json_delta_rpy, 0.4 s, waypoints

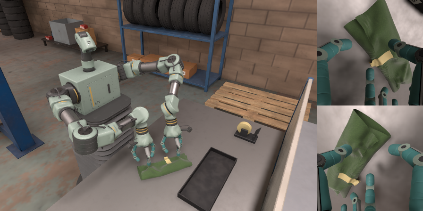R 482 -69 59, 23 -14 -96, -82 50 -27, 70, tips 0 -43 147, 38 22 147, -37 21 147. L 568 67 61, 28 -17 -95, 81 -49 32, 70, tips 0 43 147, 37 -22 147, -37 -21 147. Base. Camera 990 -604 854, -52 66 -54, 79 61 -1

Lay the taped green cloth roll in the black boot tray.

{"right": {"position": {"x": 1.8, "y": 0.8, "z": -38.2}, "thumb": {"thumb_x": 0.0, "thumb_y": -0.1, "thumb_z": 0.0}, "index": {"index_x": 0.1, "index_y": 0.0, "index_z": -0.1}, "middle": {"middle_x": -0.1, "middle_y": 0.0, "middle_z": -0.1}}, "left": {"position": {"x": 1.8, "y": 2.6, "z": -39.0}, "thumb": {"thumb_x": 0.0, "thumb_y": -0.2, "thumb_z": 0.0}, "index": {"index_x": -0.2, "index_y": 0.2, "index_z": -0.1}, "middle": {"middle_x": 0.2, "middle_y": 0.3, "middle_z": 0.0}}}
